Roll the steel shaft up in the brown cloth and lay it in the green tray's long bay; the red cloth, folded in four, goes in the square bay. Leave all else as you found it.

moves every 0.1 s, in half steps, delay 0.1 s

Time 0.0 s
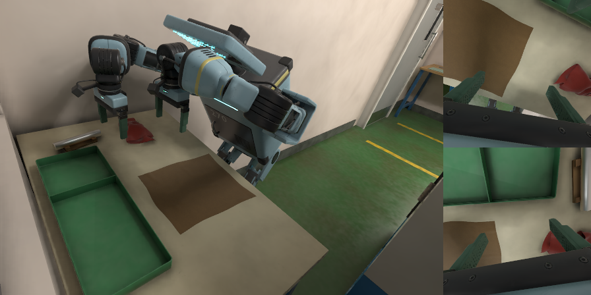C534 R429616431500600500425499567110e416572507 L474606437500600500425500566110e539564398

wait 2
R500502500 L500502500
Re500496500 Le500496498
Re500490502 Le500490498
Re500488502 Le502488498
R500504500e500490502 Le502488498
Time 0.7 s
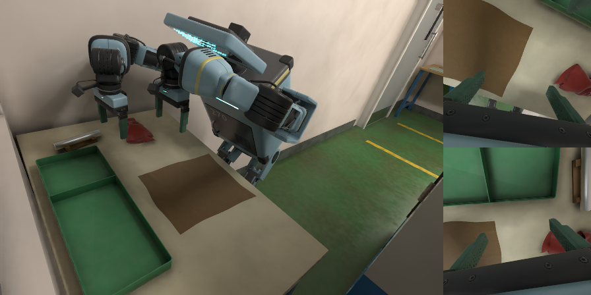C534 R429616431499600500425499567110e416571507 L474606437500600500425500566110e539563398

Re500486502 L500502500e502486498
R500502500e500482502 L500502500e502482498
Re500482502 Le502480498
Re500480502 Le502480498
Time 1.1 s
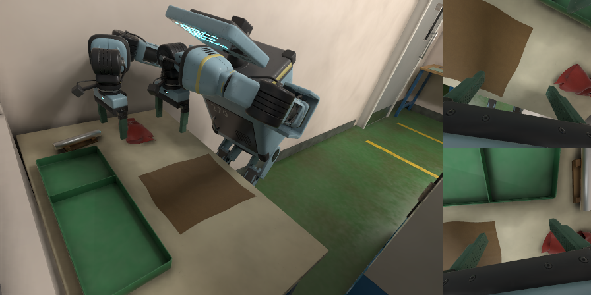C534 R429616431500600500425499567110e416568507 L474606437500600500425500566110e539560398

Re502478500 Le502478500
Re504478500 L500502500e502478500
R500502500e504478500 Le502476502
Re506476500 Le502474504
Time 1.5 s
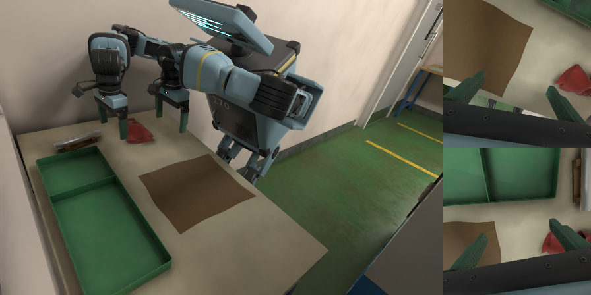C534 R429617432500600501425499567110e417564507 L474607437500600500425500566110e539555398

R500504500e508476500 Le502476504
Re510474501 Le504472506
Re512474501 Le504472508
R500502500e514476499 L500502502e503474510
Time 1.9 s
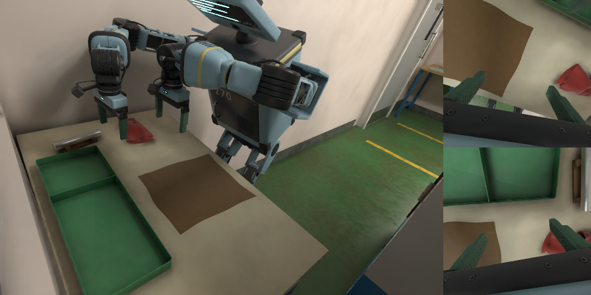C534 R429617431500600500425499567110e419558508 L474607437500600500425500566110e540549399

Re518476499 Le505474512
Re522474499 L500500500e507470516
R500500500e526474500 Le507468520
Re528478500 Le507472520
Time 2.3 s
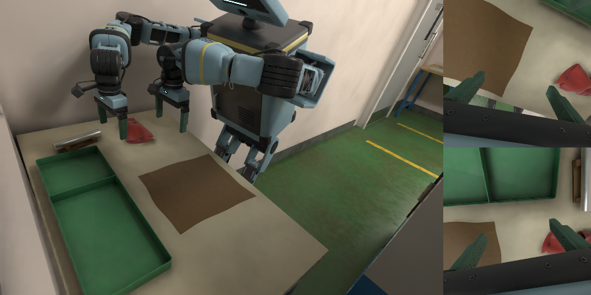C534 R429617431500600500425499567110e422552508 L474606437500600500425500566110e541543402

R500500500e526484500 L500500500e507480518
Re522488499 Le505484516
R500498500e518492499 L500498500e505488512
R500496500e514492501 L500496500e505490510
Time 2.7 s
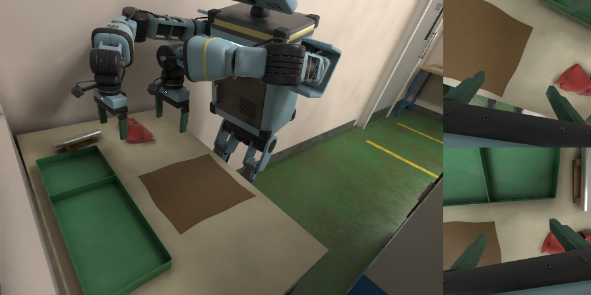C534 R429617431500600501425499567110e429548507 L474607437501600500425500566110e543538407

R498494500e510494501 Le504492506
R498496500
hold
hold
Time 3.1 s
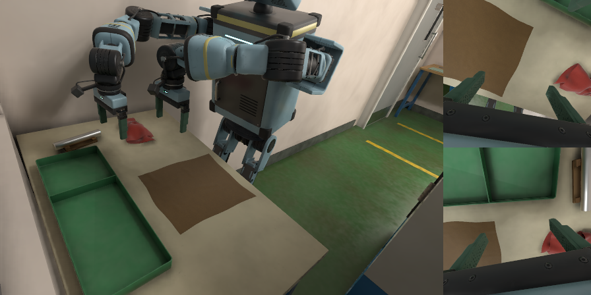C534 R429617432500600501425499566110e430548507 L474607437501600500425500566110e543537408

hold
hold
hold
R500498500 B500502499
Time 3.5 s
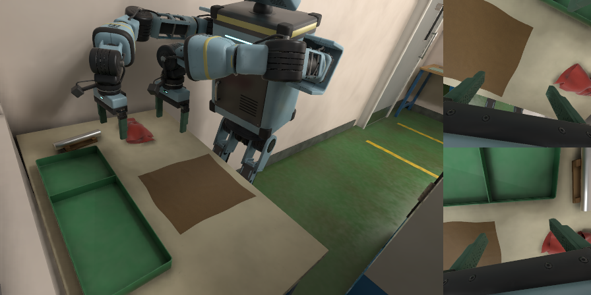C534 R429616431500600501425499566110e430548507 L474606437500600500425500566110e543537408

B501506498
B502510496
B503515493
B503520491
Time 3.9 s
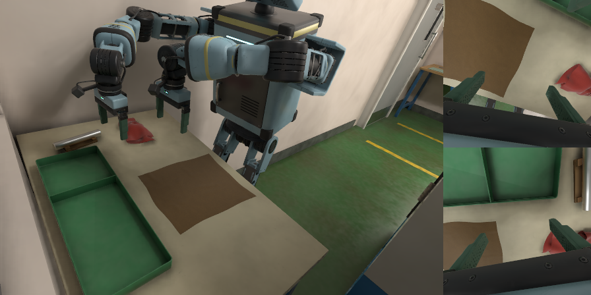C534 R430616430500600500426500567110e432547506 L475606435500600500425500567110e544537406

B504525490
B504528489
B505531487
B506534486
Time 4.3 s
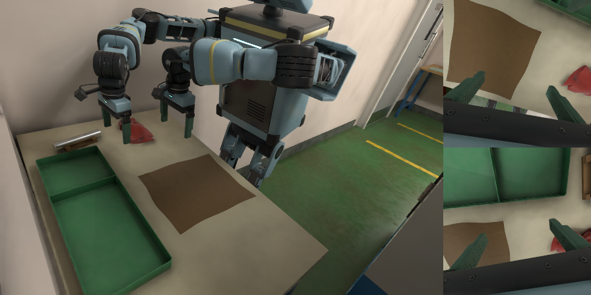C534 R434616425500600500428500570110e438547501 L479606429500600500428500569110e547537398

B506535485
B506536485
B506536484
B506536484
